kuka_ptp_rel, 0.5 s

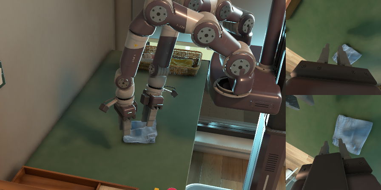R joints -46 60 0 104 93 6 -85, 368 157 884, 12 26 -96, 63 -76 -13, 34. L joints 12 49 6 109 0 16 -152, 432 267 912, 0 0 -100, 63 -77 0, 28. Torso joints 798. Base. Camera 127 1312 1744, 19 -83 -53, -97 -24 2

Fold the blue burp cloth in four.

R: PTP_REL {A1 3.05, A2 4.96, A3 -8.58, A4 -1.41, A5 -54.71, A6 5.50, A7 35.46}
R: GRIP(36.7)
L: PTP_REL {A1 6.66, A2 -4.89, A3 -0.39, A4 2.99, A5 1.26, A6 1.98, A7 -0.68}
